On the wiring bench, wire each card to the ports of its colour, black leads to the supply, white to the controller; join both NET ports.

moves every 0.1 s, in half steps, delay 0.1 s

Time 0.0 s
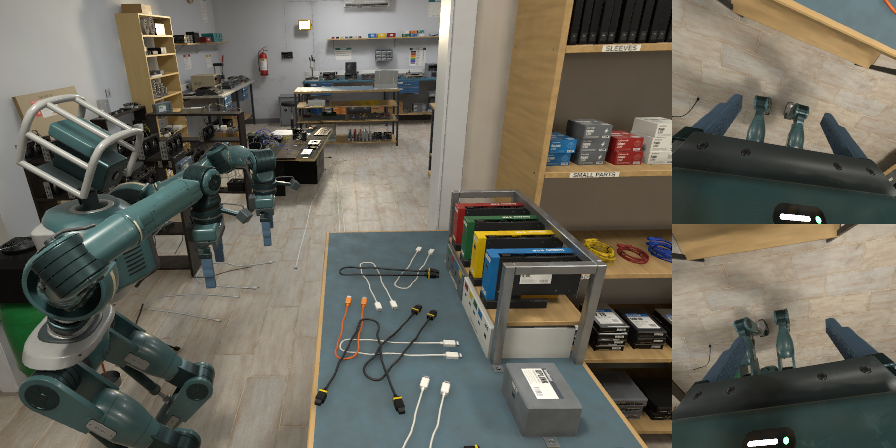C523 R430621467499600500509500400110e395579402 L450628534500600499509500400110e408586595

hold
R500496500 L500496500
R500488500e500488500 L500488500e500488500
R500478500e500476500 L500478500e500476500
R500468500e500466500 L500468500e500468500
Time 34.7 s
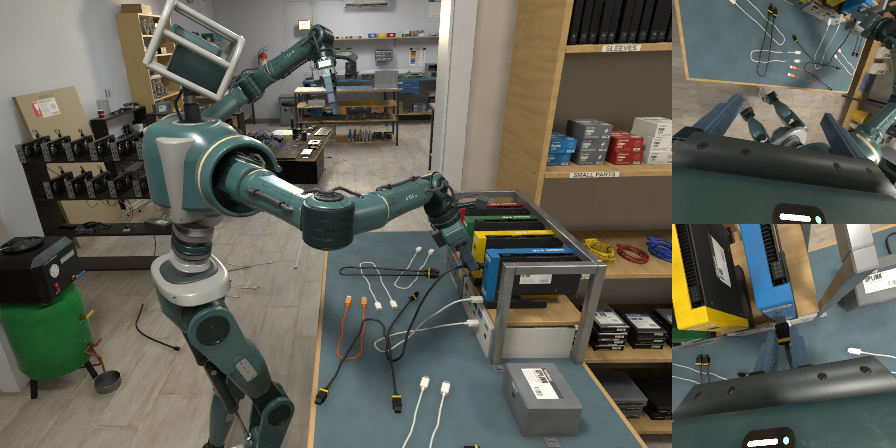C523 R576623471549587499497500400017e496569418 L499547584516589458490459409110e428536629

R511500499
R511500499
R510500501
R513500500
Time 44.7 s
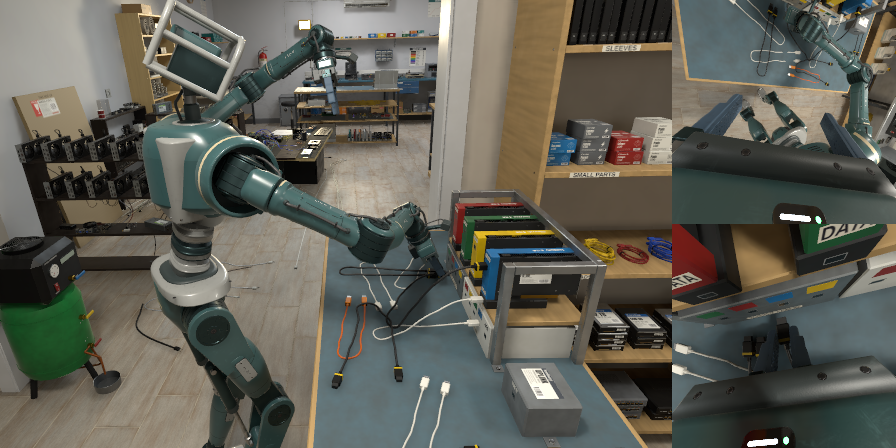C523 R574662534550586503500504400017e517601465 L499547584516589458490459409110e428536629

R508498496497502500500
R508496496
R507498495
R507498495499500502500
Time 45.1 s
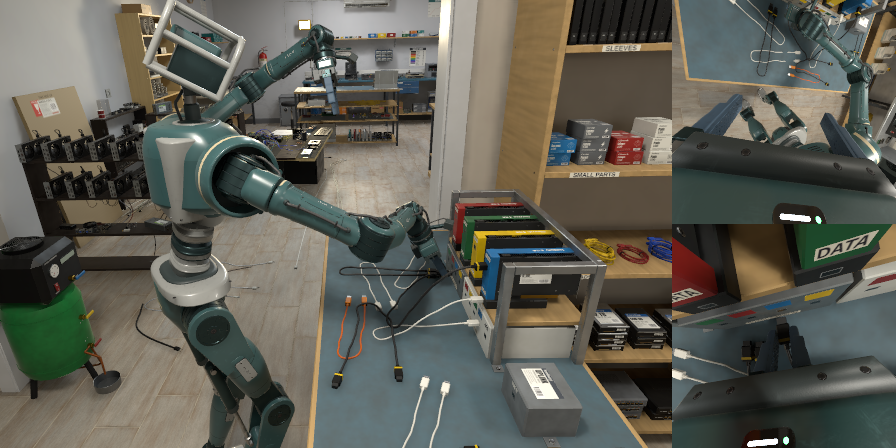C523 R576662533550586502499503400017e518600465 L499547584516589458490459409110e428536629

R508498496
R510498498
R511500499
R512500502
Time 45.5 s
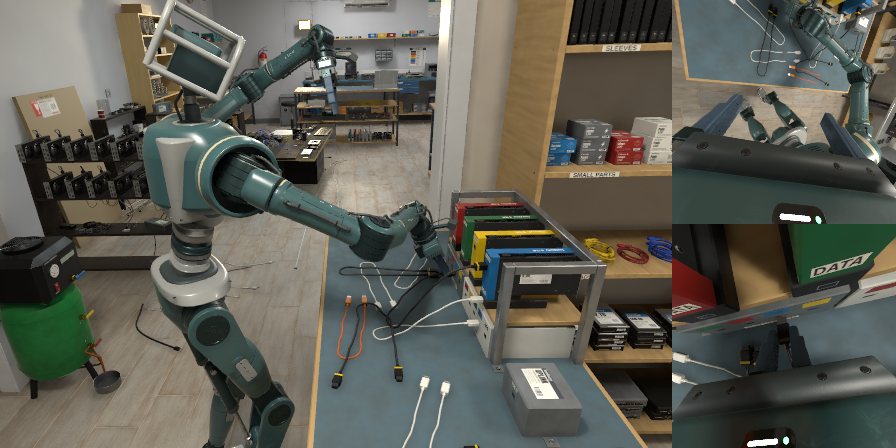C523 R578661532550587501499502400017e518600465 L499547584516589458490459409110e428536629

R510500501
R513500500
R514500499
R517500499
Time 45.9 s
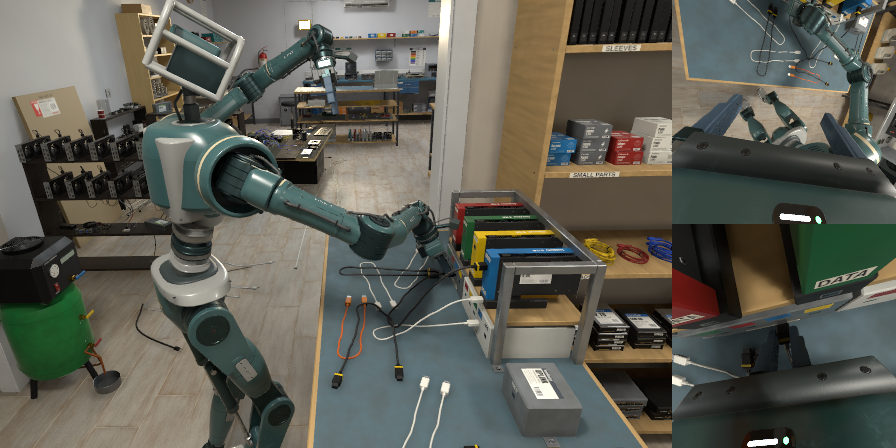C523 R579661533549587501499502400017e518600467 L498547584516589458490459409110e428536629

R521500500
R524500499
R520500498
hold
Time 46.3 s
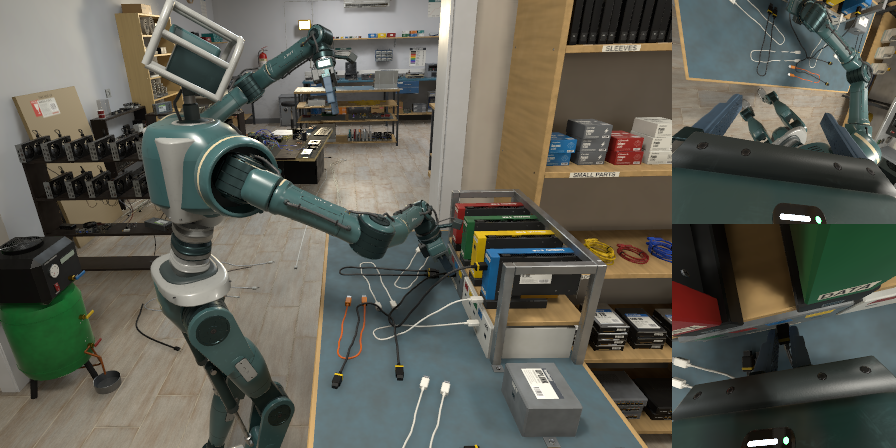C523 R581661533548588501499502400017e518600468 L498547584516589458490460409110e428536629

hold
R508500499
R500500500
R498500499
hold
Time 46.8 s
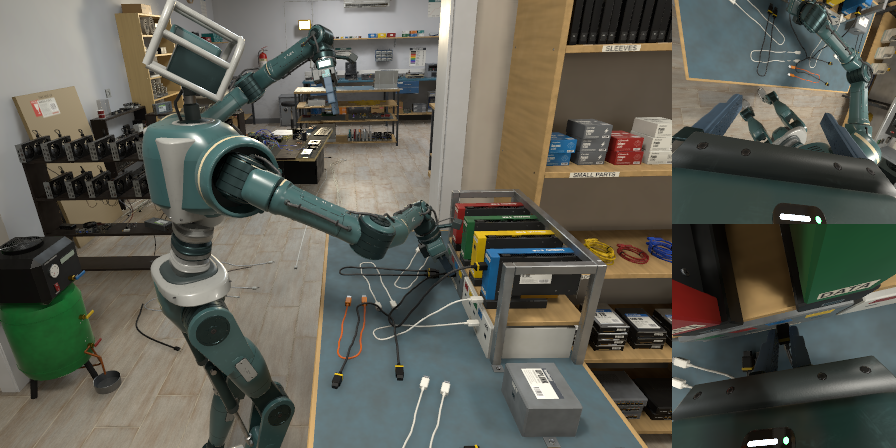C523 R581661533549587501499502400017e518600467 L499547584516589458490459409110e428536629

hold
R500500500498500499510
hold
hold
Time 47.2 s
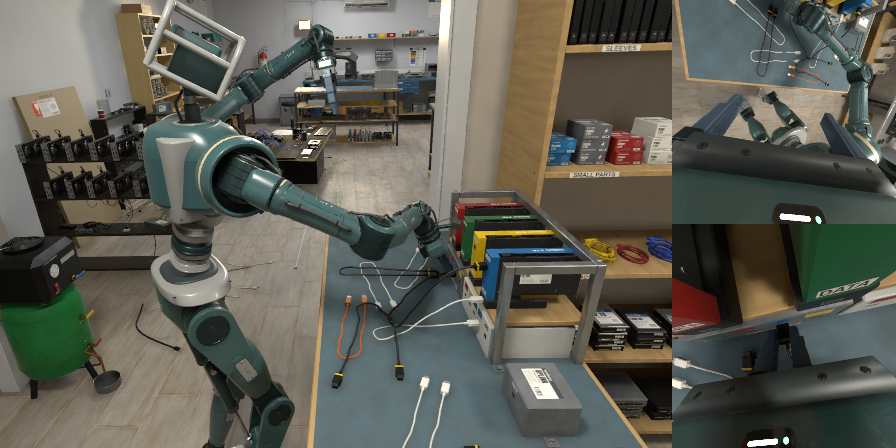C523 R581661533550587501499502400021e518600467 L499547584516589458490459409110e428536629

hold
hold
hold
R494490500502500501500
R486476501
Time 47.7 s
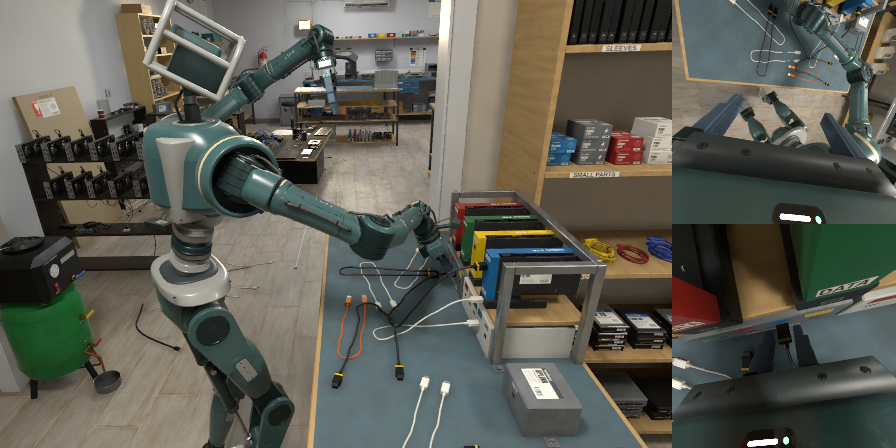C523 R581661533550587501499502400027e518600467 L499547584516589458490459409110e428536629

R469448508502504501500e506478487
R456428521502508501500
R457438547500512503500
R468468575499514504500
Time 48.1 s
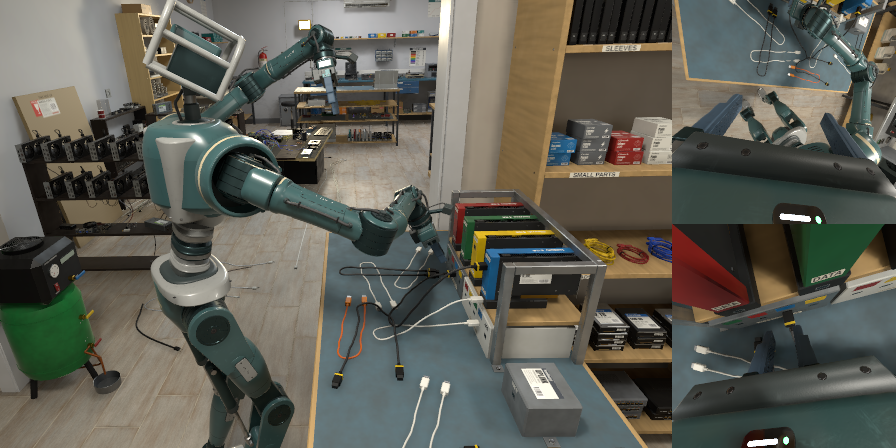C523 R573649536549587500495503400027e519596465 L499547584516590458490459409110e428536629

R479522577497516503500
R487568562499516502500
R493576539500510503500
R496560523502504501500e490518536
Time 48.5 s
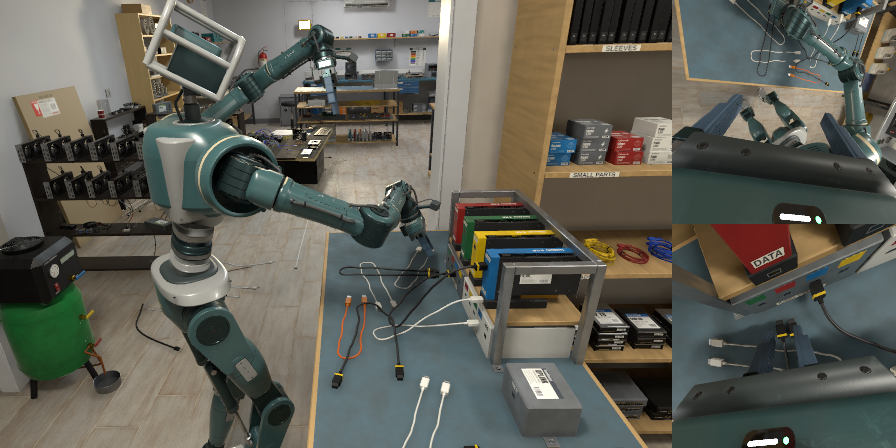C523 R569654550547588494484502401027e519600482 L499547584516589458490459409110e428536629

R498536512500502500500
R500516506
hold
hold
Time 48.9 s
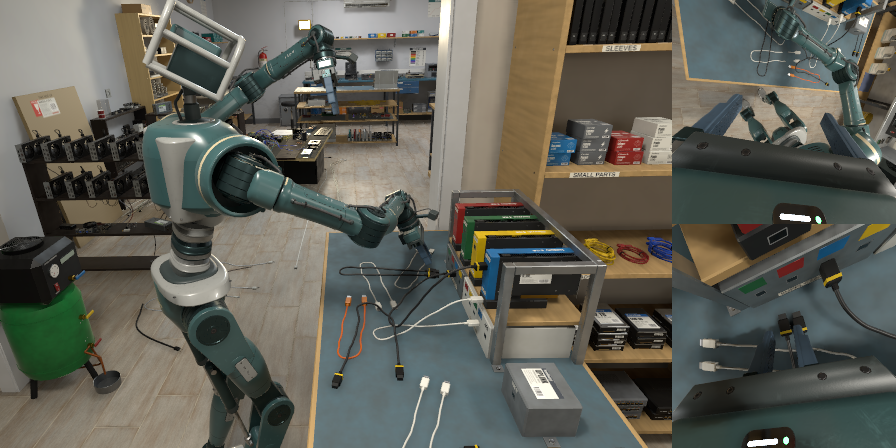C523 R569663553546588493482502402027e517603488 L499547584516590458490459409110e428536629

hold
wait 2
R521508497500498500500
R542518494499496502500
R551530493496496502500
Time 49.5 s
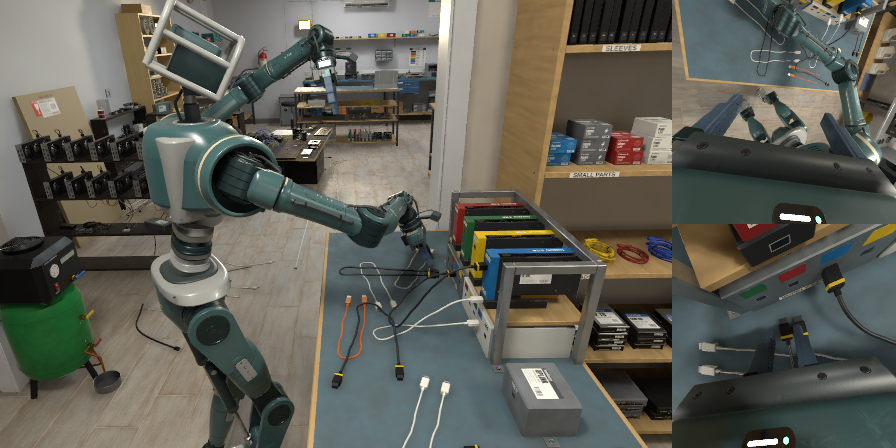C523 R571664553546588493483502402027e517603488 L499547584516589458490459409110e428536629

R546540495497496500500
R529534496
R510520498
R500508500
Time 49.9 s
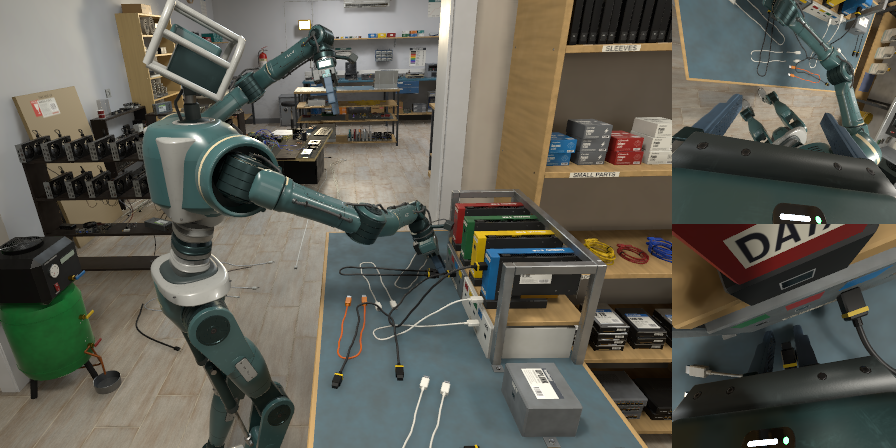C523 R580671552546589493485500401027e516603494 L499547584516590458490459409110e428536629

hold
hold
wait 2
R497500500
R492500501
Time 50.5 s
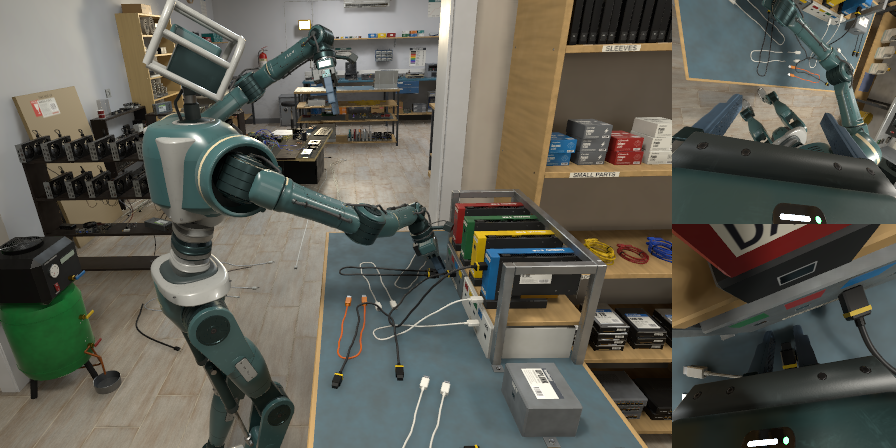C523 R580672552546589493485500401027e515604495 L499547584516589458490459409110e428536629

R490500502
R490500502
R489502501
R489502501
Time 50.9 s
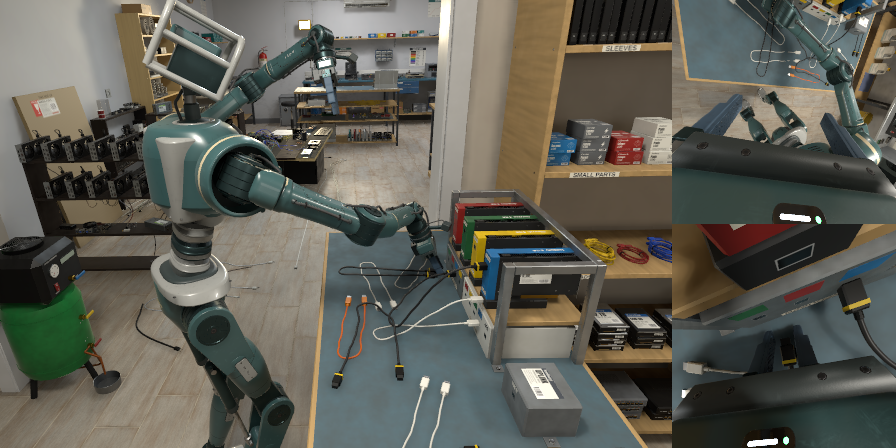C523 R578672552546588493485500401027e515604494 L499547584516589458490459409110e428536629

R490500502
R490500502
R492500501
R490500502
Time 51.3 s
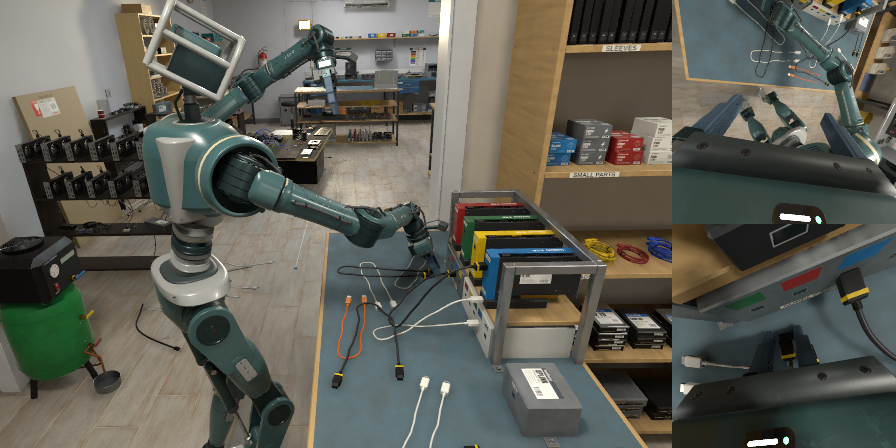C523 R576672553546589493485500401027e515605492 L499547584516589458490459409110e428536629

R490500502
R490500499
R492500501
R490500502
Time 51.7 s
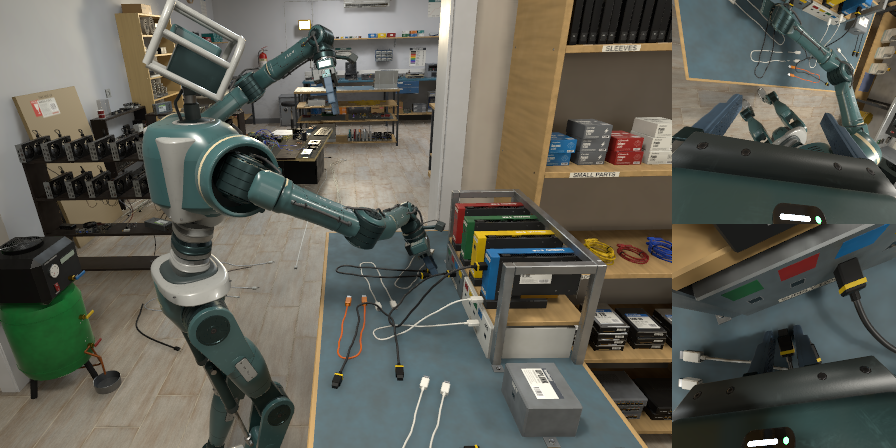C523 R573672553546589493485500401027e515605491 L499547584516589458490459409110e428536629

R490500502499500502500
R492502501
R493500502
R497500500
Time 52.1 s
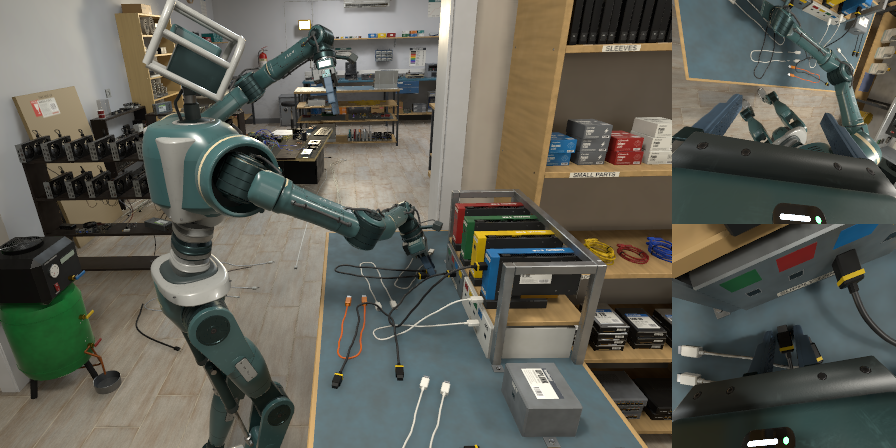C523 R572672553546589493485499401027e515606491 L499547584516589458490459409110e428536629

hold
hold
hold
R497500500
R493500502
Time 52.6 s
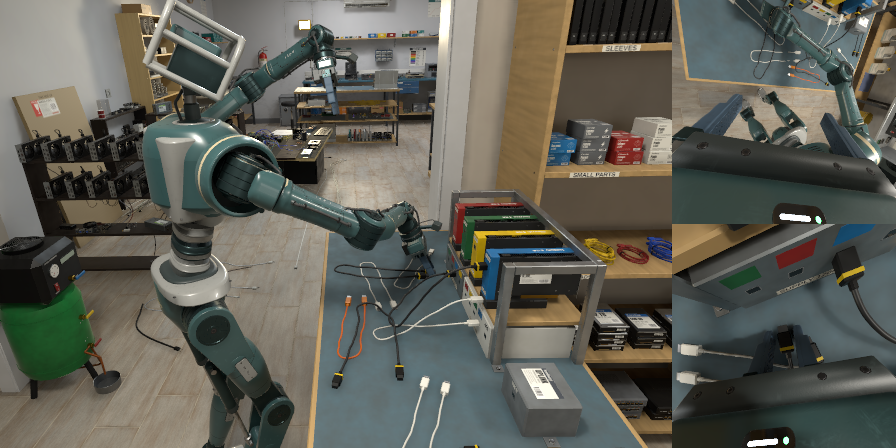C523 R571672553545589493485499401027e515606491 L499547584516589458490459409110e428536629

R492502501
R492502501
R492500501
R492500501
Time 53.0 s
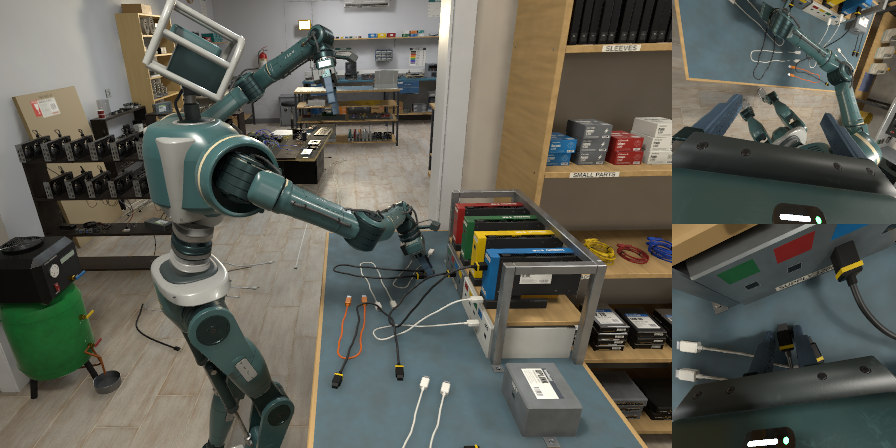C523 R570672553546589493485499401027e515606490 L499547584516589458490459409110e428536629

hold
hold
R499500502500500500473
hold
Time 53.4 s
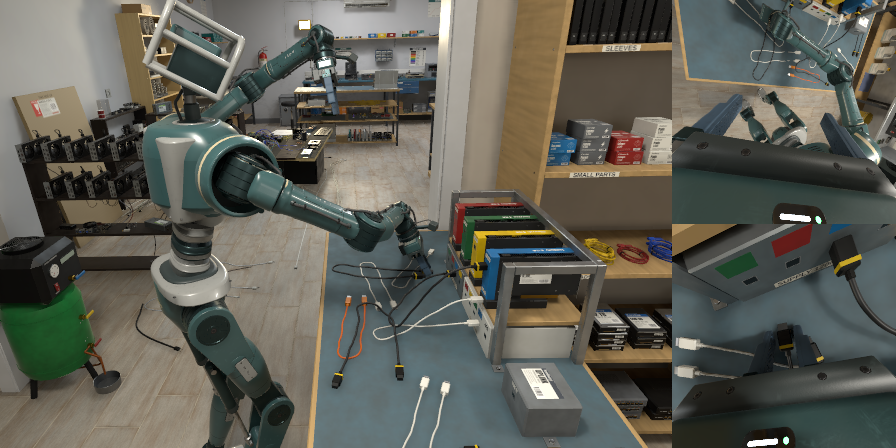C523 R569672553545589493485499401027e515606490 L499547584516589458490459409110e428536629

hold
hold
hold
hold
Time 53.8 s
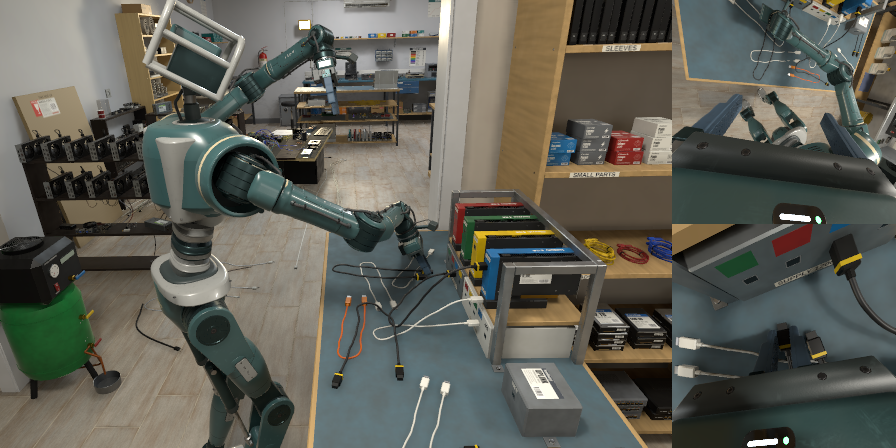C523 R569672553546589493485499401017e515606490 L499547584516589458490459409110e428536629

R500488503
R498472506500498500500e510484495
R494438513500488500500e517472486
R491410523500478500500e520464483
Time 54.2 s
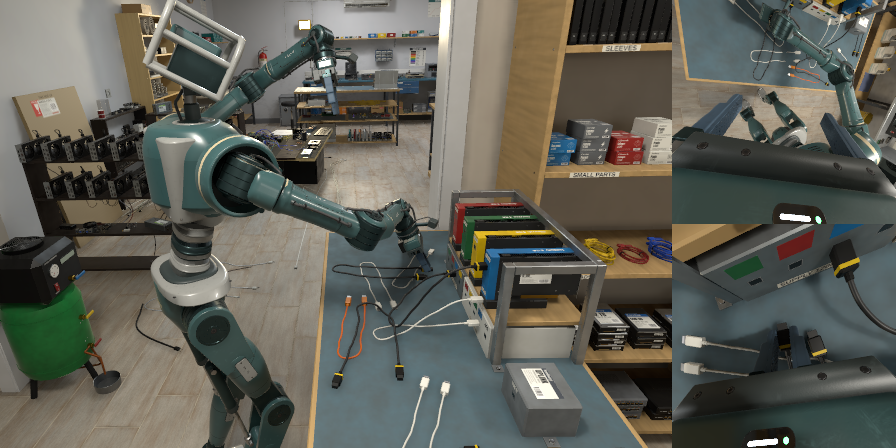C523 R568669554546589493486499401017e516605490 L499547584516589458490459409110e428536629

R482404543501470498500
R475420560500464497500
R467450579500462497500
R462478594501460498500
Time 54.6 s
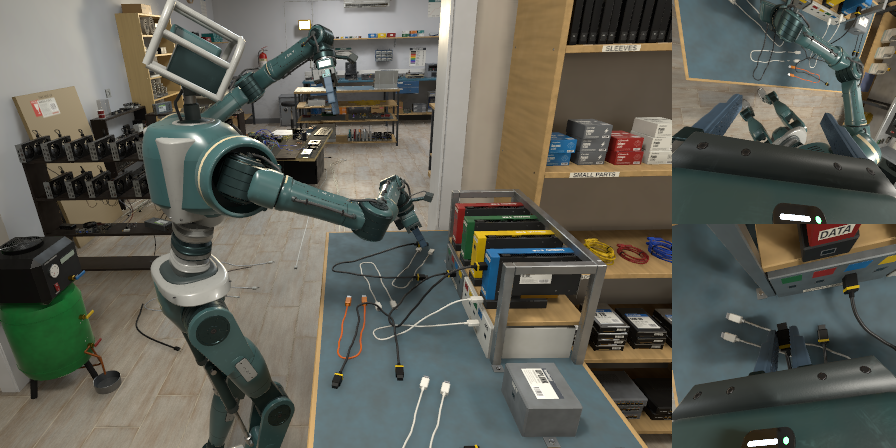C523 R565652561547588502504500400017e519598489 L499547584516589458490459409110e428536629

R458494598501458498500
R458498598500458497500e489490556
R457502600500458497500
R458510596501460498500
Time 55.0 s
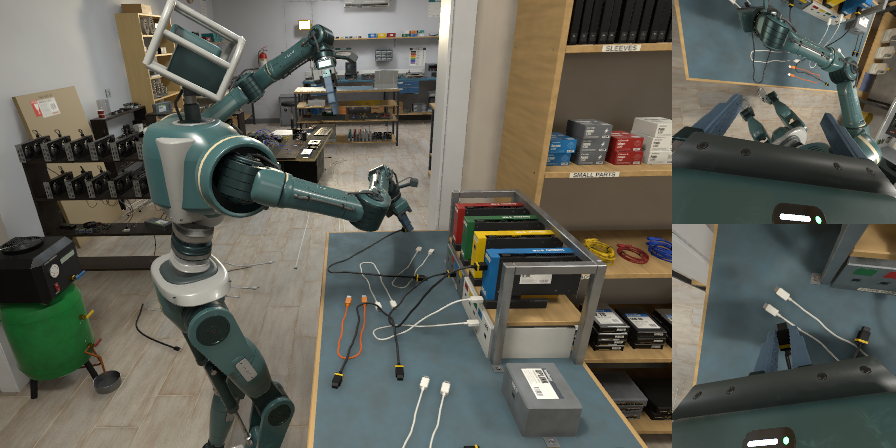C523 R555647585545587519539500408017e517596501 L499547584516590458490460409110e428536629

R462536585501460498500
R468562572501462498500
R477582552503468500500
R484590531503472500500
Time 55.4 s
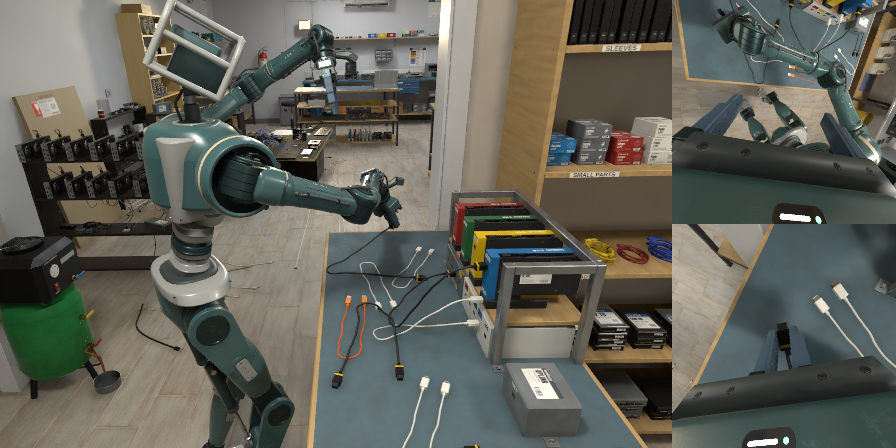C523 R547654604538587532565499424017e511598513 L499547584516590458490460409110e428536629

R493572515501482498500
R496546507
R497526503500498500500
R499512502
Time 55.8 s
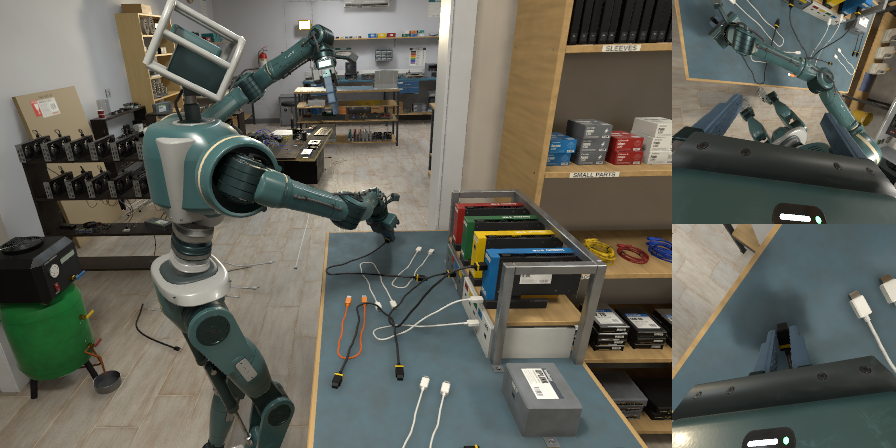C523 R545670609533586538575500434017e505604518 L499547584516590458490460409110e428536629

hold
hold
hold
hold
R501502498500500500517
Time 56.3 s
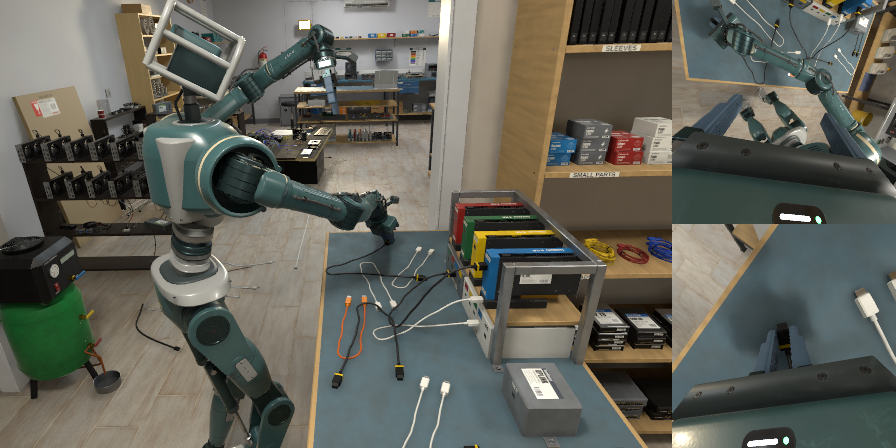C523 R544671609533586538575500434017e504605519 L499547584516589458490459409110e428536629

hold
R500500500
hold
hold
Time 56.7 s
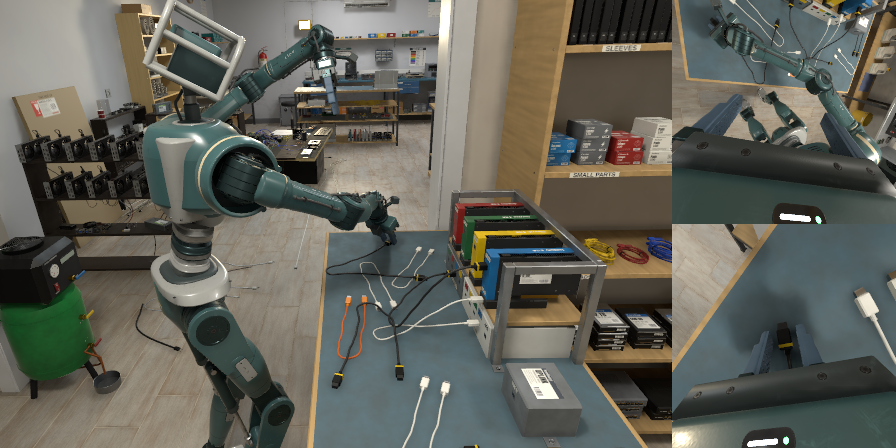C523 R544671609533586538575500434034e504605519 L499547584516589458490459409110e428536629

hold
R500486500
R500466497500502500500e518484489
R501432493500508500500e530470481
R502400488500516500492
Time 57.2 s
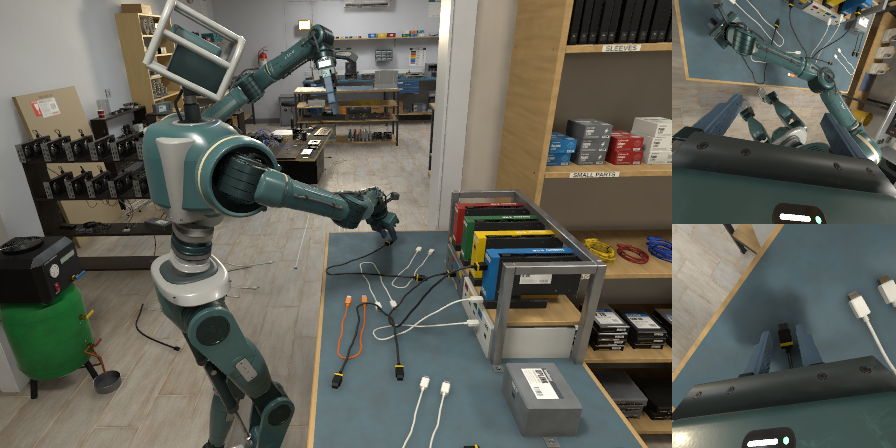C523 R544666608534586537574500433034e506603517 L499547584516589458490459409110e428536629

R503384487499522502500
R504386485500526503500
R506390474500528503500
R508398460499530502500e524454484
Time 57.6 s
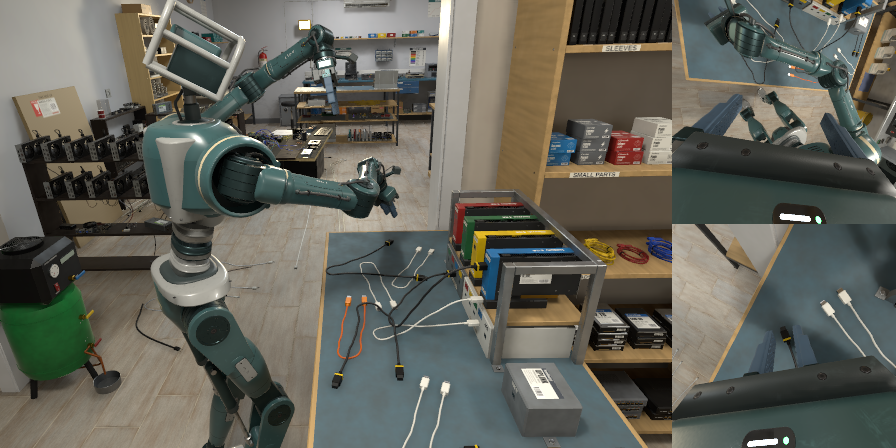C523 R545644606538587532564500423026e513594514 L499547584516589458490459409110e428536629

R514416434499534502500e528464461
R520442409500534503500e531480439
R523472393500536503500
R523492386500536503500
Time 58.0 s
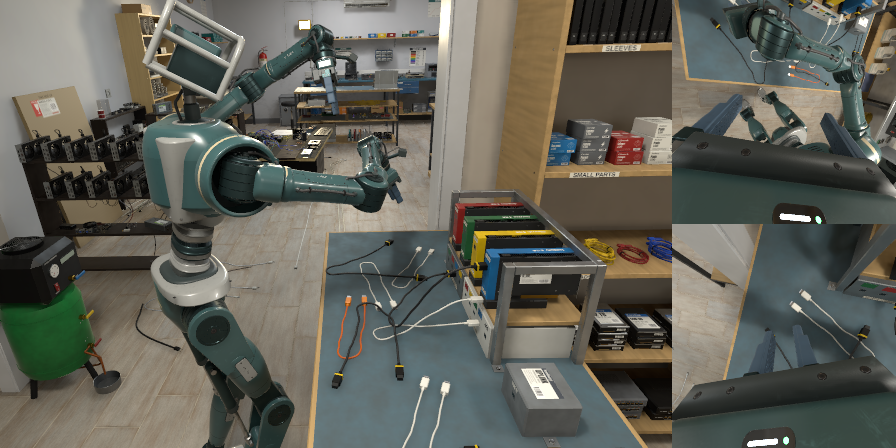C523 R549625589545587521540501408026e519587505 L499547584516589458490459409110e428536629

R525504384500534503500
R525510384499536502500
R522528390499536502500e505510423
R520552402500534503500
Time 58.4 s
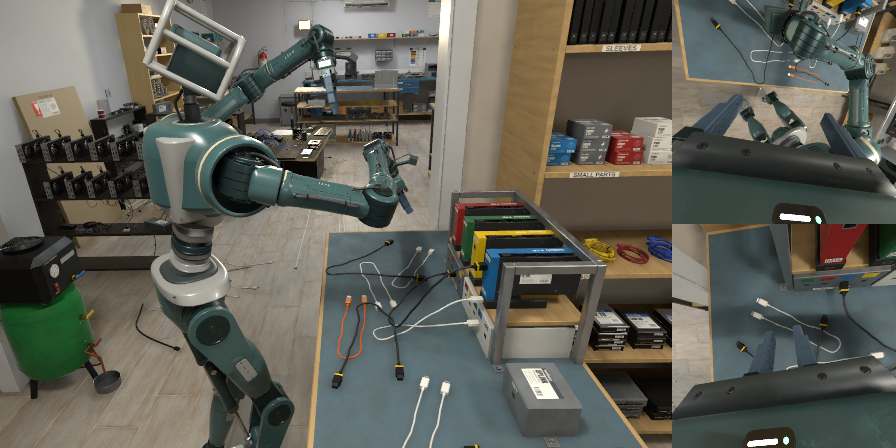C523 R554625563548588508513502401026e522589487 L499547584516589458490459409110e428536629

R515580424500530503500
R511600447502528501500
R508610462500528500500
R505608473499524502500e484538500
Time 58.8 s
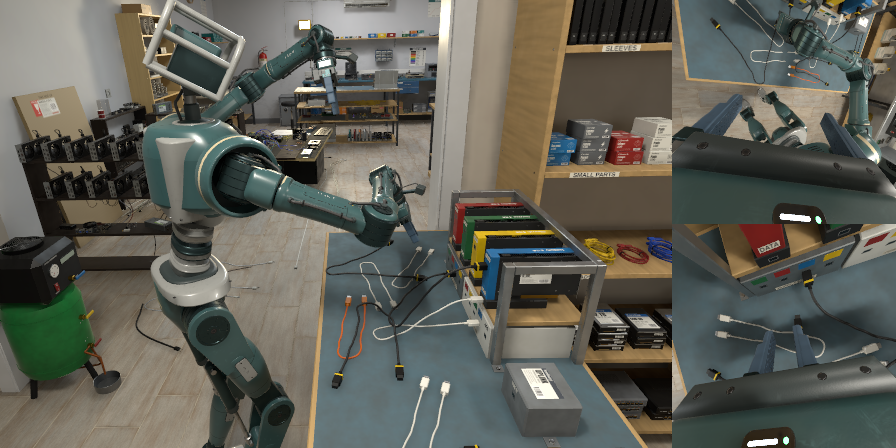C523 R557644548547588498490503401026e521596475 L499547584516589458490459409110e428536629

R503590481499516502500
R503562487500508500500
R501534493
R500516497
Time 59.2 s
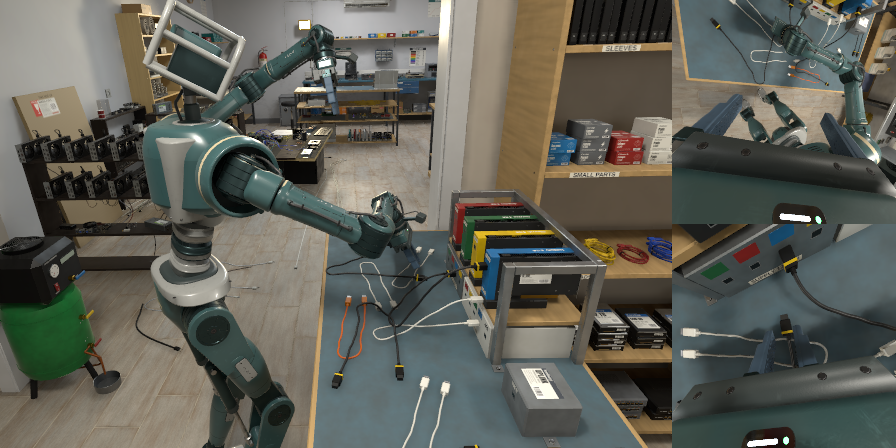C523 R558662544546588492479502402026e517603475 L499547584516589458490459409110e428536629

hold
hold
hold
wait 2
R508510499
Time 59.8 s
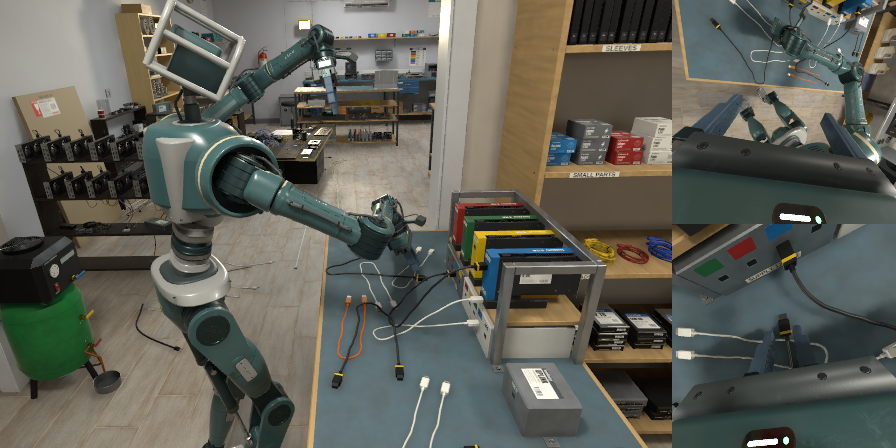C523 R558663544546588492479502402026e517604475 L499547584516589458490459409110e428536629

R514524499499502502500
R511536499497500503500
R506540500497500503500
R503530500
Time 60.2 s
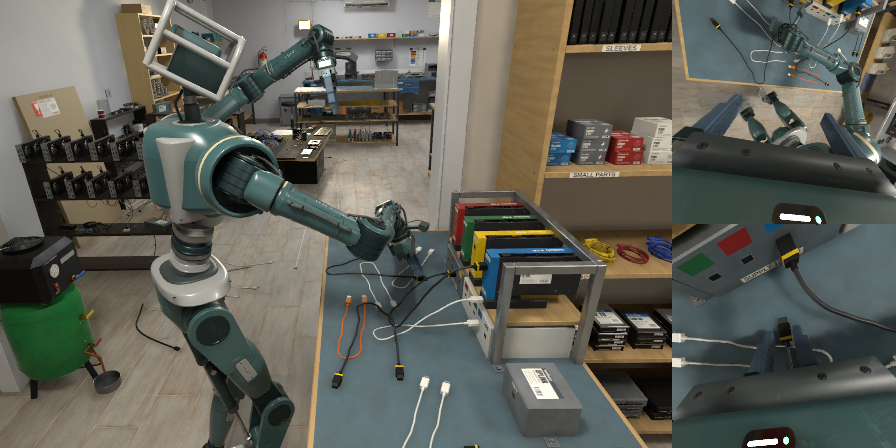C523 R560669544545589491479501402026e516605477 L499547584516590458490459409110e428536629

R500514500
hold
hold
R500500500500500500474
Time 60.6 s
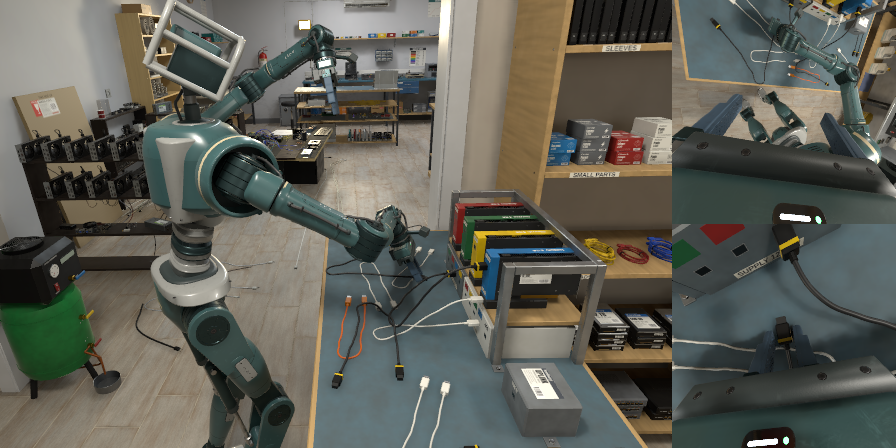C523 R560672544544589491479500402026e516607478 L499547584516589458490459409110e428536629

hold
hold
hold
hold
